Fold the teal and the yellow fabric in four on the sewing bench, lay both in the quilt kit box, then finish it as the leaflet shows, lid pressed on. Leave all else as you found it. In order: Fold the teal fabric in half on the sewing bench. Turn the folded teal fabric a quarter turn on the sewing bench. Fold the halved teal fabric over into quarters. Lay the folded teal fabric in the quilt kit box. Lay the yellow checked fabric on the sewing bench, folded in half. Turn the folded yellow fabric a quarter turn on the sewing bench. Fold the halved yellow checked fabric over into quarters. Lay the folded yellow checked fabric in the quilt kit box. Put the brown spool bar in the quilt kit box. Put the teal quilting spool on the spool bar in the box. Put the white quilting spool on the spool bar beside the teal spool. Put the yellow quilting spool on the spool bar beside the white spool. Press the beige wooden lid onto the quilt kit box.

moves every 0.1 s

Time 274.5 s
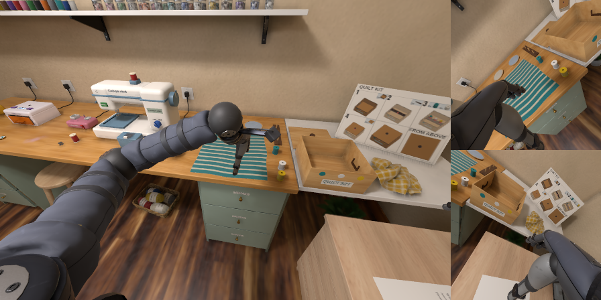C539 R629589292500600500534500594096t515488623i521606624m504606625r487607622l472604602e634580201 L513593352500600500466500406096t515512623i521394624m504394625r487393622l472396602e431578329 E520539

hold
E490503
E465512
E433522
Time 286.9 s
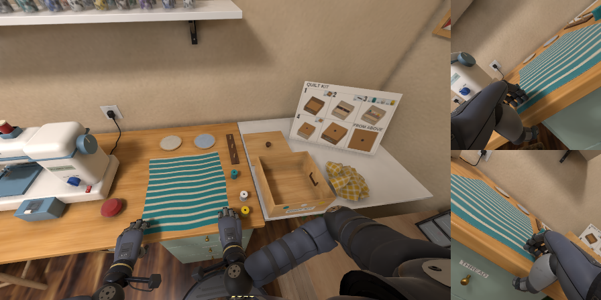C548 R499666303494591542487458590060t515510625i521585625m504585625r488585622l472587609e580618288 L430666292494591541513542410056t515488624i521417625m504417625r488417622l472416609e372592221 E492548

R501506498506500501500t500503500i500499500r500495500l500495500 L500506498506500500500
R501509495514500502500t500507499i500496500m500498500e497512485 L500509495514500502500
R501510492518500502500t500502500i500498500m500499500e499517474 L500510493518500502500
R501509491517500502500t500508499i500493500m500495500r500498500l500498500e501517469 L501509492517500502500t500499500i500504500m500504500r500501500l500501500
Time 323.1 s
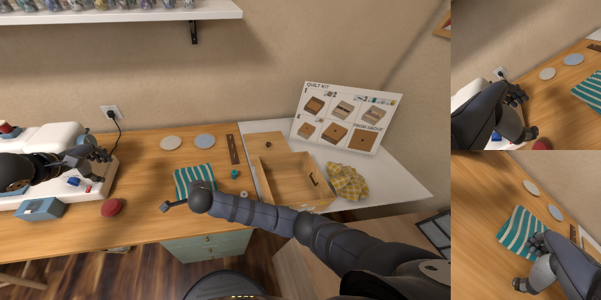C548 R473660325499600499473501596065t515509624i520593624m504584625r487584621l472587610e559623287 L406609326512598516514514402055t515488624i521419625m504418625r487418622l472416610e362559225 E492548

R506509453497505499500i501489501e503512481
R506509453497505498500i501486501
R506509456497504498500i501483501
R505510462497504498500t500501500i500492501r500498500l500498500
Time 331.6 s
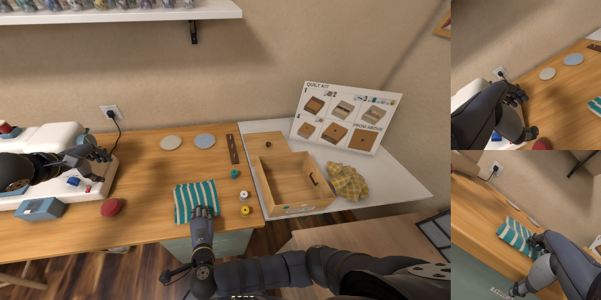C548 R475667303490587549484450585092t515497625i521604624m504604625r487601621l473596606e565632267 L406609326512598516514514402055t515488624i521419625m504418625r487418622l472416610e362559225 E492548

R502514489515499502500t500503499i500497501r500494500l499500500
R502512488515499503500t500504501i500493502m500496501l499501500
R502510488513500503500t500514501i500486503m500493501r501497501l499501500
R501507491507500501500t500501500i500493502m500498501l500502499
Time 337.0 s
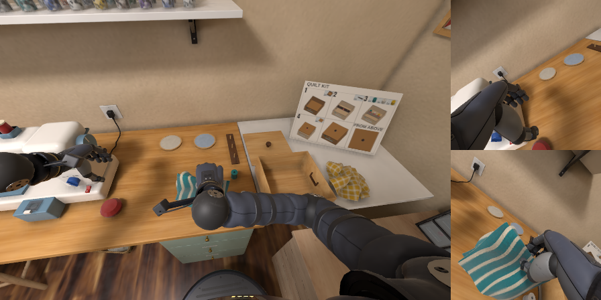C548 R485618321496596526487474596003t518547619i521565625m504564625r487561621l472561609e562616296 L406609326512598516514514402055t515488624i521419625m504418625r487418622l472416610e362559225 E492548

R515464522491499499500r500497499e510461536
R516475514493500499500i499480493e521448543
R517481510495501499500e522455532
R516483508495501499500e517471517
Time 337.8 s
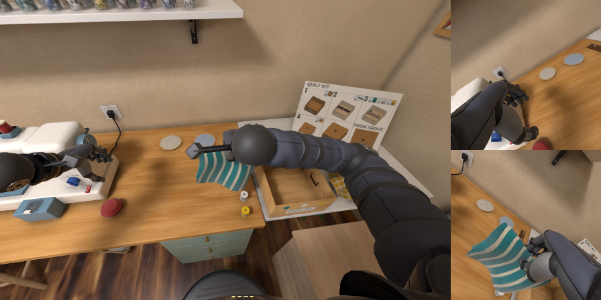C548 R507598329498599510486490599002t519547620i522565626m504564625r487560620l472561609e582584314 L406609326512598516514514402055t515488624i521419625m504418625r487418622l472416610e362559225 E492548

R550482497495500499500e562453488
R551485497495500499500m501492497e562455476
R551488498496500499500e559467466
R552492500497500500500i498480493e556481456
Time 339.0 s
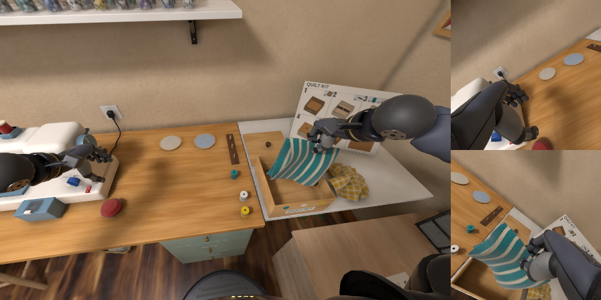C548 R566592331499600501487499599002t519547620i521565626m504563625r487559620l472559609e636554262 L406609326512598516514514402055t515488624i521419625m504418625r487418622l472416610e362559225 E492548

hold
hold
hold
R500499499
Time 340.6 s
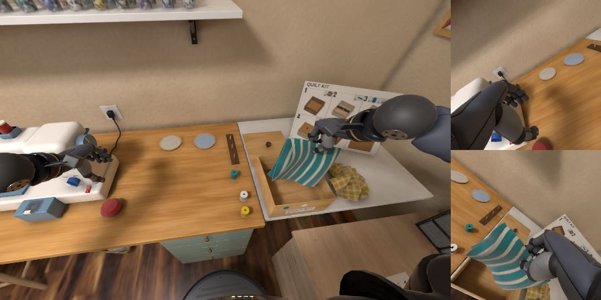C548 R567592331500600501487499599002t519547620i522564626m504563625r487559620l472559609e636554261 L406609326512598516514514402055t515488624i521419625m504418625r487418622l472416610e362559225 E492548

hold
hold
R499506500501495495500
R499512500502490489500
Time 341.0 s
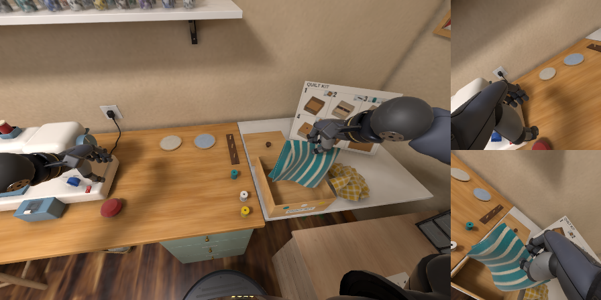C548 R567593332503600501484499599002t519547620i522564626m504563625r487559620l472559609e636554262 L406609326512598516514514402055t515488624i521419625m504418625r487418622l472416610e362559225 E492548

R499515499503488486500
R499513499503489487500
R499508499502493492500
hold
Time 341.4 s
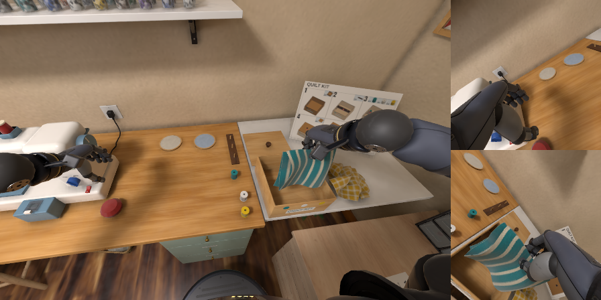C548 R567598332519598507469499595002t520547620i522564626m504562625r487559620l472559609e636556265 L406609326512598516514514402055t515488624i521419625m504418625r487418622l472416610e362559225 E492548

hold
hold
hold
hold
hold
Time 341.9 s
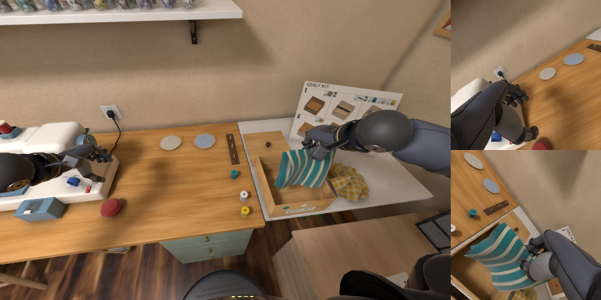C548 R567598331519598507469499595002t520547620i522564626m504562625r487559620l472559609e636556265 L406609326512598516514514402055t515488624i521419625m504418625r487418622l472416610e362559225 E492548

hold
hold
R500500500
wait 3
R500514496
R501528492
R502535488
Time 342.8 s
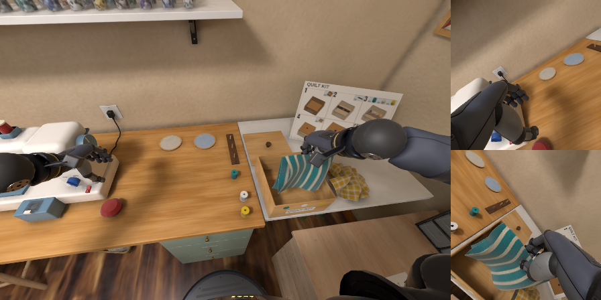C548 R567604330519598507469500595002t520547620i522564626m504562625r487559620l472559609e636556263 L406609326512598516514514402055t515488624i521419625m504418625r487418622l472416610e362559225 E492548

R502536487
R501536487
R501536489
R500536498
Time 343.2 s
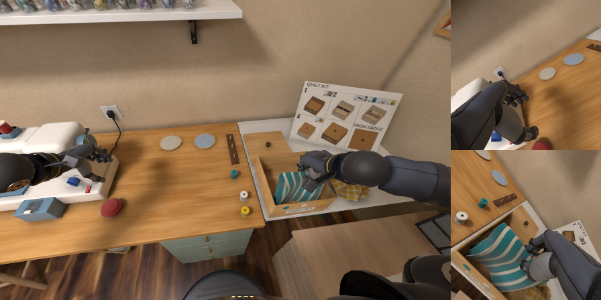C548 R567618325519598507469499595002t520547620i522564626m504562625r487559620l472559609e637557261 L406609326512598516514514402055t515488624i521419625m504418625r487418622l472416610e362559225 E492548

R499536509499500501500
R498535516499500502500
R498533519499500503500
R498532520499499503500
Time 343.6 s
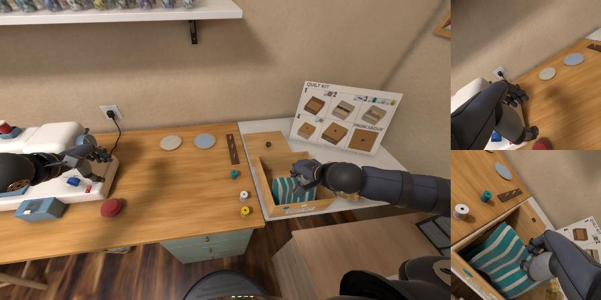C548 R567635330517598505469500595002t520547620i522564626m504562625r487559620l472559609e634564266 L406609326512598516514514402055t515488624i521419625m504418625r487418622l472416610e362559225 E492548

R498531521499499504500
R498530523499499504500e492515515
R498529523499499505500
R497527523499499505500
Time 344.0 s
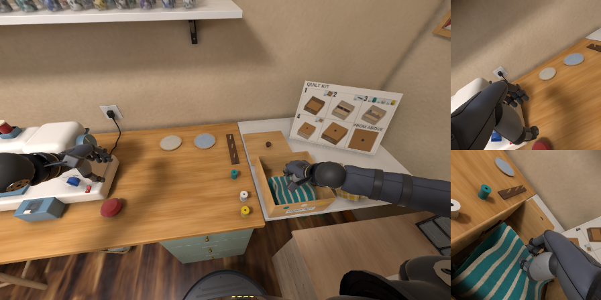C548 R566648340511599504468500595002t520547620i522564626m504562625r487559620l472559609e631571272 L406609326512598516514514402055t515488624i521419625m504418625r487418622l472416610e362559225 E492548

R498527522499499505500
R498524520499499505500
R499521516499499504500l500499500
R499513509
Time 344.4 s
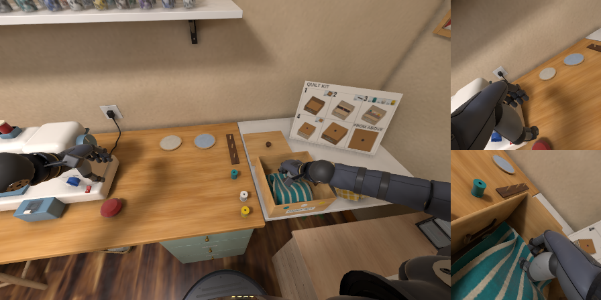C548 R565657348504600502466500594001t521547620i522565627m504562624r487560621l472559609e628577277 L406609326512598516514514402055t515488624i521419625m504418625r487418622l472416610e362559225 E492548

R500506503
hold
hold
R500504501500501501500
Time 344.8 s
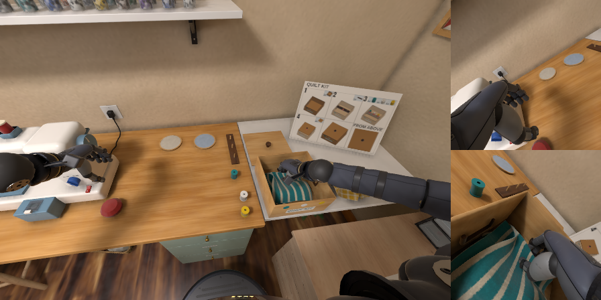C548 R564658350503600502466499594001t521547620i522566627m504562624r487561621l472558609e627577277 L406609326512598516514514402055t515488624i521419625m504418625r487418622l472416610e362559225 E492548

R500500503504503503500
R500497506508505504500
R500499508510507505500
R500502508510507505500
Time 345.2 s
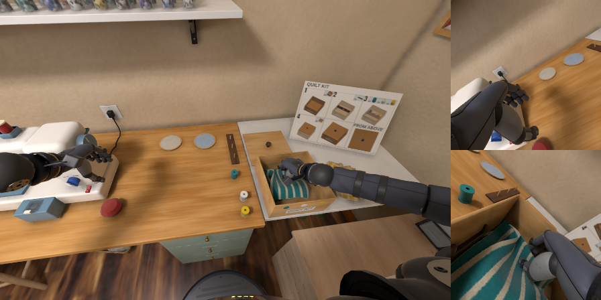C548 R564657352497599513473487595001t521547620i522565627m504561624r487560620l472558609e628579275 L406609326512598516514514402055t515488624i521419625m504418625r487418622l472416610e362559225 E492548

R500502505507504504500
hold
hold
R500501501500501500500
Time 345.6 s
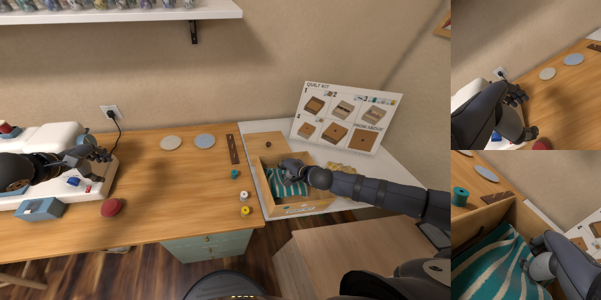C548 R564657353495598517475482595001t521548620i522565627m504561624r487560620l472558609e628581274 L406609326512598516514514402055t515488624i521419625m504418625r487418622l472416610e362559225 E492548

hold
hold
R500500500500500500500
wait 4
Rt498514493i498481493m500495498r501500500l500502500
Rt496497501i499491497m500501500r500505501l500507500
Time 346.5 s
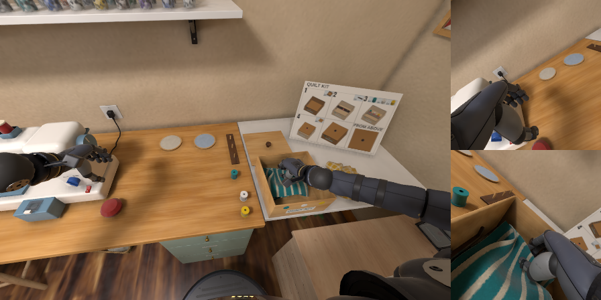C548 R564657353495598517476483595001t520547620i522566627m504562624r487560620l472559609e628581274 L406609326512598516514514402055t515488624i521419625m504418625r487418622l472416610e362559225 E492548

Rt495481504i499501498m500506501r500509501l499512500
Rt495477505i500503499m501507501r500509501l500511500
Rt496478503i500505499m501506501
Rt497484501i500504500m500503500
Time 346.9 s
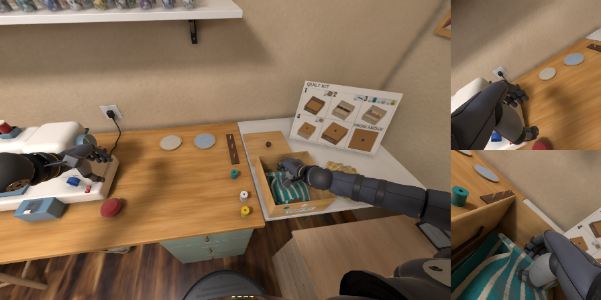C548 R564658353495598517476483595030t515524625i521569625m504569626r488569622l472571609e627581274 L406609326512598516514514402055t515488624i521419625m504418625r487418622l472416610e362559225 E492548

Rt498490500i500501500
hold
hold
Rt501508499i500498499m500499499r500495500l500495500
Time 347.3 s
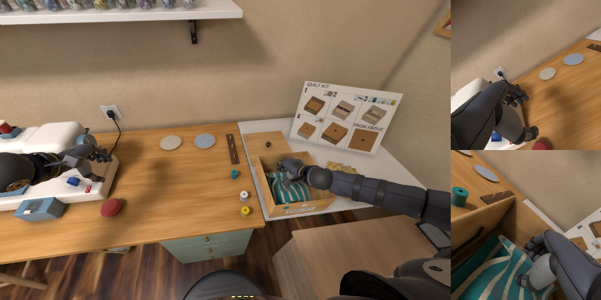C548 R564657353495598517476483595037t514518624i521569625m504570625r488570622l472571609e628581274 L406609326512598516514514402055t515488624i521419625m504418625r487418622l472416610e362559225 E492548

Rt502517498i500495499m500497499
Rt503524495i500491498m500495499
Rt502519495i500492498m500495499
Rt501512496i499493498m500496499r500498500l501498500
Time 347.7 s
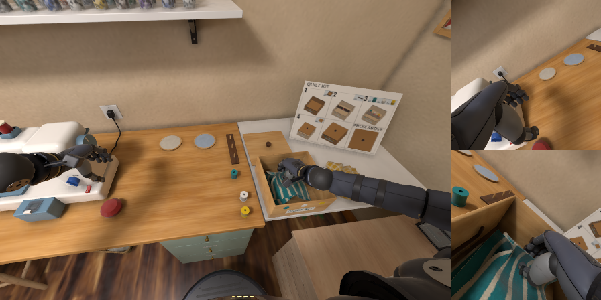C548 R564657353495598517476483595008t517540620i521562624m504564624r488565622l472567609e627581274 L406609326512598516514514402055t515488624i521419625m504418625r487418622l472416610e362559225 E492548

R500492500t500503500i500498500m500499500r500499500l500499500
R501482500t499492503i500503501m500503501r500502500l500503500
R501474499499501499500t499483504i500508502m500507502r500507500l500507500
R500470497498503499500t499486503i500505501m500504501r500504500l500504500
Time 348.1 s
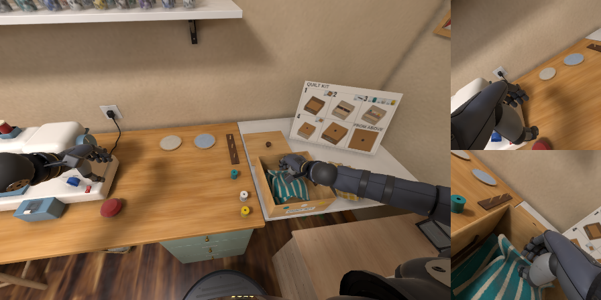C548 R564650353496599516477484596023t516530623i521567625m504568625r488569622l472570609e629577273 L406609326512598516514514402055t515488624i521419625m504418625r487418622l472416610e362559225 E492548

R502463493496505499500t499486502i500509501m500507501r500507500l500507500
R506456488493507499500t500496500i500502500m500501500r500501500l500502500
R517458488493511499500t500493500i500506500m500506500r500506500l500506500
R528466490496514500500t500499500i500501500m500501500r500501500l500501500
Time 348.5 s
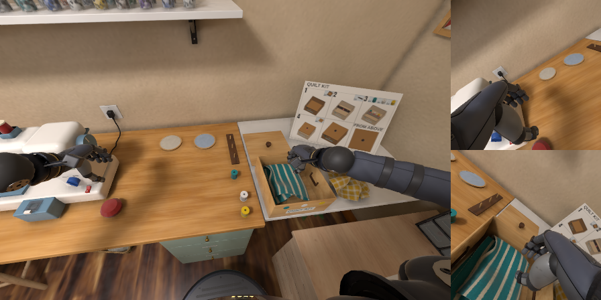C548 R569633348499600509490491599037t515521624i521573625m504573625r488574622l472576609e632569270 L406609326512598516514514402055t515488624i521419625m504418625r487418622l472416610e362559225 E492548

R539476494499516500500t500494500i500506500m500506500r500506500l500505500
R547483497500517500500t500498500i500502500m500502500r500502500l500502500
R551487498500517500500t500495500i500505500m500505500r500505500l500505500
R551487499501517499500t500498500i500502500m500502500r500502500l500502500
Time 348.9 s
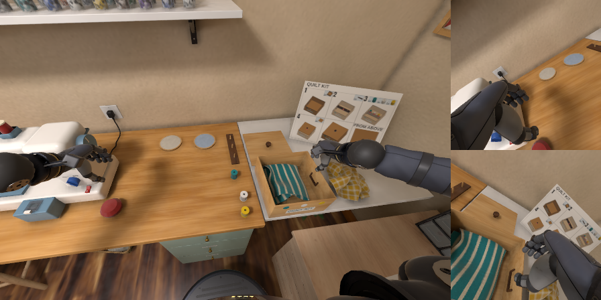C548 R586626347500600509511492599044t515517624i521576626m504576625r488577622l472579609e636558261 L406609326512598516514514402055t515488624i521419625m504418625r487418622l472416610e362559225 E492548

R551489498501517499500t500495500i500504500m500505500r500504500l501505500
R551491497501517500500t500498500i500502500m500502500r500502500l501502500
R548496496501516500500t500495500i500505500m500504500r500505500l500505500
R543501495502514499500t500498500i500502500m500501500r500502500l500501500
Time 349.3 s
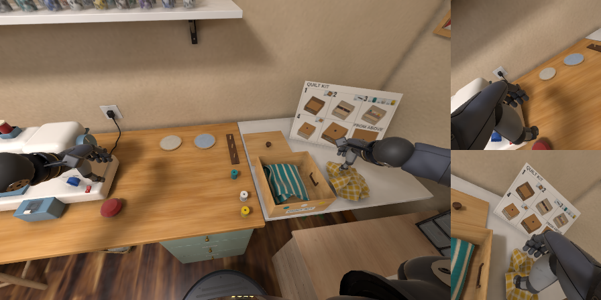C548 R610622346503599510537490592054t515512624i521582626m504581625r488582622l472585609e638549253 L406609326512598516514514402055t515488624i521419625m504418625r487418622l472416610e362559225 E492548

R538506494503511498500t500494500i500505500m500505500r500505500l500502500
R535509493503508497500t500498500i500502500m500502500r500502500l500501500
R533512492504507497500t500494500i500506500m500507500r500506500l500506499
R532514492504507498500t500498500i500502500m500502500r500502500l500503500
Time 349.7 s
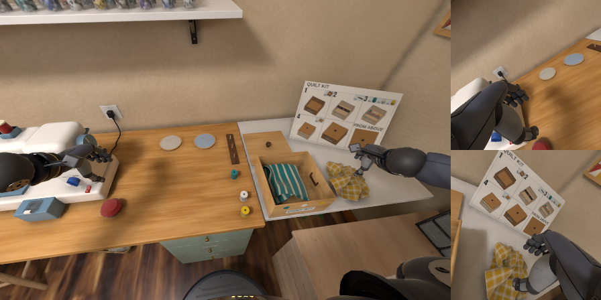C548 R623626343508599514547484587061t515509624i521585626m504585625r488586622l472587609e638545249 L406609326512598516514514402055t515488624i521419625m504418625r487418622l472416610e362559225 E492548

R532517491504508498500t500493500i500506500m500507500r500506500l501504499
R531518490503508498500t500498500i500502500m500502500r500502500l501501500
R526518488504507497500t500493500i500506500m500506500r500506500l500506498
R520519485504506497500
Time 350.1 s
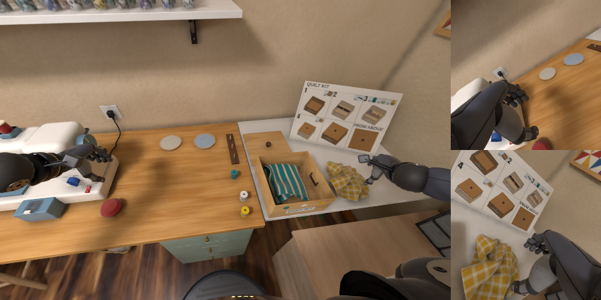C548 R637634339513597519556477579075t514502624i521591626m504592625r487592622l473593608e638545248 L406609326512598516514514402055t515488624i521419625m504418625r487418622l472416610e362559225 E492548

R511524477507505495500i500504500
R502529469510502492500
R494527468511500492500
R491521474509500494500
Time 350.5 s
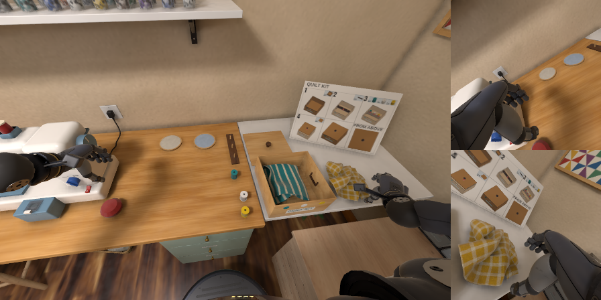C548 R639644328522593530556463574080t514499624i521594626m504594625r487594622l472595607e638547250 L406609326512598516514514402055t515488624i521419625m504418625r487418622l472416610e362559225 E492548

R493513484505500496500r500501500
hold
hold
hold
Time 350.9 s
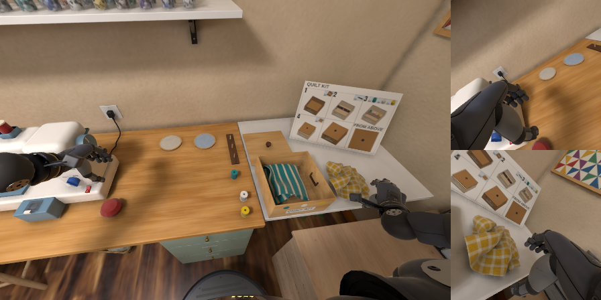C548 R637647324525591534555458572080t514499624i521594626m504594625r487595622l472595607e638549251 L406609326512598516514514402055t515488624i521419625m504418625r487418622l472416610e362559225 E492548

R498496505494495500500t501501500r500498500l500499501
R496491510488491500500t501508501i500497500m500498500r500496500l500497501
R494488512486489500500t500503500i500498500m500497500r500498500e500489490
R494489512486488501500t500506500i500498500m500498500r500496500l500497501e500491490
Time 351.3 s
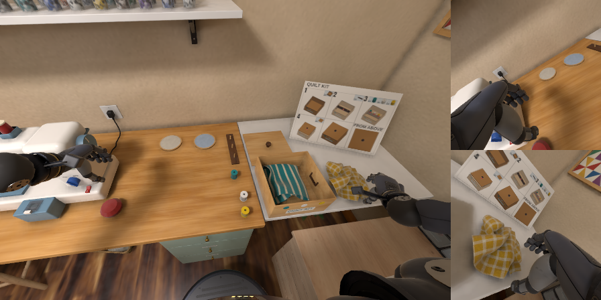C548 R635644328522595522545471585073t515504625i521592626m504591625r487592622l472592608e638546249 L406609326512598516514514402055t515488624i521419625m504418625r487418622l472416610e362559225 E492548

R494489512486488501500t500516500i500492501m500495500
R495489512486488500500t500503500i500496500r500496500l500497501
R494490512486488500500
R494491511486488500500t500496499i500499499m500497500r500496500l500497501
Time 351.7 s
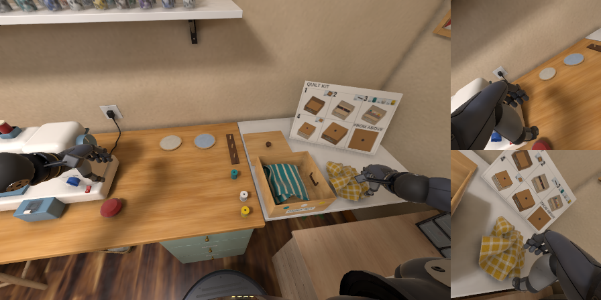C548 R632640332519598505529489595064t515509625i521587626m504587625r487588622l472589609e638544248 L406609326512598516514514402055t515488624i521419625m504418625r487418622l472416610e362559225 E492548

R493491511486488500500t500501500i500501500m500499500
R494492511486489500500t501511499i500496500m500497499r500496500l500496500
R493494511486488500500t500502500i500497500m500497500
R492496511486488500500t500505500i500496500r500497500l500497500
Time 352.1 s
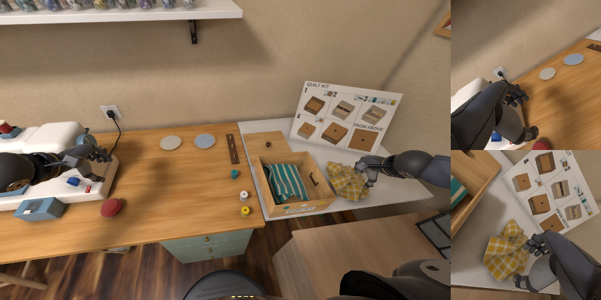C548 R630637336519598490515507599054t516515624i521584626m504584625r488584622l472585609e638545251 L406609326512598516514514402055t515488624i521419625m504418625r487418622l472416610e362559225 E492548

R492497510486488500500t500514498i500491499m500494500
R492497510486488500500t500501500i500495500m500496500r500497500l500497500
R491498510486488500500t500504500i500496500m500497500r500497500
R490500510485488500500t500494501m500498500r500497500l500497500
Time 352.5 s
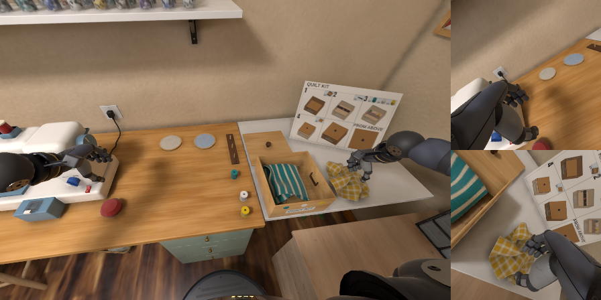C548 R626635340523593472496530595044t515520624i521578625m504579625r488580622l472582609e637553257 L406609326512598516514514402055t515488624i521419625m504418625r487418622l472416610e362559225 E492548

R489502511485488500500
R489503511486488500500t500498500i500499500m500497500r500497500l500498500
R488505511486488499500i500499500m500498500l500498500
R487506510486488499500t500501500i500498500m500497500r500497500l500497500
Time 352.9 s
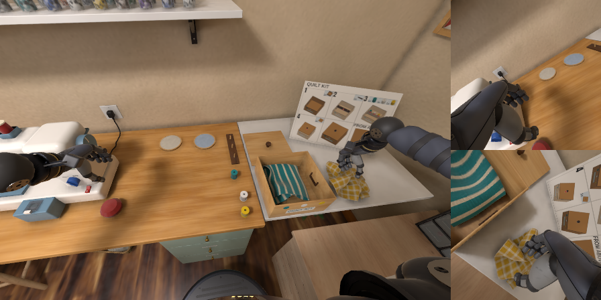C548 R621637344529586457480549585044t515518624i521577625m504576625r488577622l472579609e634566268 L406609326512598516514514402055t515488624i521419625m504418625r487418622l472416610e362559225 E492548

R486509510486489500500t500505500i500497500m500499500l500498500
R486511510486489500500t500502500i500497500m500498500r500497500l500498500
R485513509486488500500t500507499i500496500m500498500
R485513508486488500500t500501500i500498500m500497500r500498500l500497500
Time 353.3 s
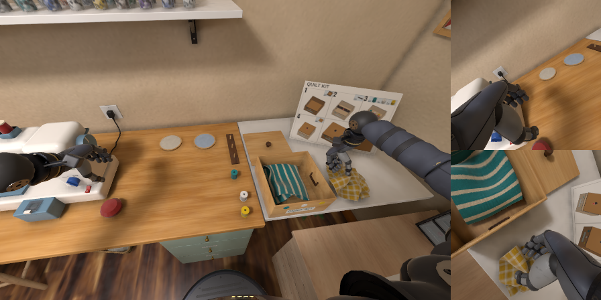C548 R616641347537575446467565568036t515523624i521573625m504574625r488574622l472577609e626576281 L406609326512598516514514402055t515488624i521419625m504418625r487418622l472416610e362559225 E492548

R485513508487489500500t500505500i500497500m500499500l500498500
R486513508488490499500t499498500i500500499m500499500
R491508505492493499500i500501500
R497502501497497500500i500501500
